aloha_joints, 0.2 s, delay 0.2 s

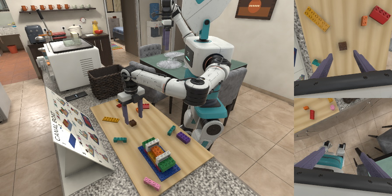R joints 150 36 -99 110 -36 100 -106, 275 -131 333, 0 0 -100, 0 -100 0, 128. L joints 94 56 -91 93 93 -93 -17, 490 319 69, 0 0 -100, -81 -58 0, 75. Torso joints 396. Base. Camera 416 982 601, 0 -85 -52, -100 2 -3
[1.647, 0.972, -1.588, 1.629, 1.616, -1.618, -0.292, 0.58, 2.624, 0.635, -1.736, 1.913, -0.621, 1.739, -1.852, 1.00, 0.396, 0.000, 0.000, 0.000]

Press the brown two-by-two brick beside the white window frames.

[1.618, 0.907, -1.588, 1.600, 1.596, -1.586, -0.247, 0.58, 2.624, 0.636, -1.736, 1.913, -0.620, 1.738, -1.852, 1.00, 0.396, 0.000, 0.000, 0.000]
